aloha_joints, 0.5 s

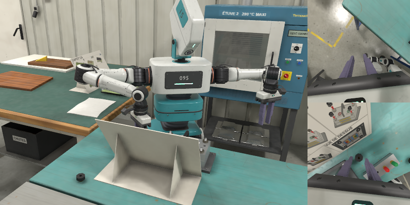R joints 116 61 -118 129 -84 79 -46, 348 -250 958, 0 0 -100, -94 -34 0, 49. L joints 104 92 -88 126 -81 103 -128, 310 399 1028, 0 0 -100, 28 -96 0, 36. Torso joints 387. Base. Camera 1473 -348 1622, -92 13 -37, 14 99 1
[1.817, 1.602, -1.533, 2.202, -1.411, 1.801, -2.238, 0.28, 2.022, 1.072, -2.062, 2.253, -1.463, 1.372, -0.804, 0.38, 0.387, 0.000, 0.000, 0.000]

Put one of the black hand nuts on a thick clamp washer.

[1.817, 1.601, -1.533, 2.202, -1.412, 1.802, -2.237, 0.28, 1.986, 1.070, -2.078, 2.253, -1.508, 1.343, -0.795, 0.38, 0.387, 0.000, 0.000, 0.000]
